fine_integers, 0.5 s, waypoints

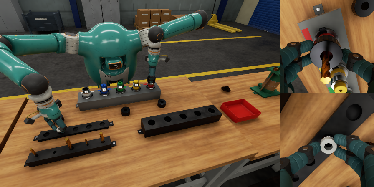R 522 -288 41, 0 0 -100, -73 -68 0, 18, tips 0 -18 146, 12 18 147, -12 17 147. L 352 188 128, 1 0 -100, 93 -36 1, 38, tips 0 27 145, 12 -27 146, -12 -27 146. Base. Camera 969 -61 549, -74 22 -63, 26 96 3
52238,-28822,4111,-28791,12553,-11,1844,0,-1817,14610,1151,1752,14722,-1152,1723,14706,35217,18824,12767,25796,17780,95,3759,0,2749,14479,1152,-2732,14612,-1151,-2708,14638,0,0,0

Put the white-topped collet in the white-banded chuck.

52189,-28772,5389,-28788,12550,-13,163,0,-595,14075,1152,763,14376,-1151,815,14378,35062,18751,12756,31292,2135,202,2292,0,-190,13314,1152,-365,13831,-1151,-342,13861,-11,13,0
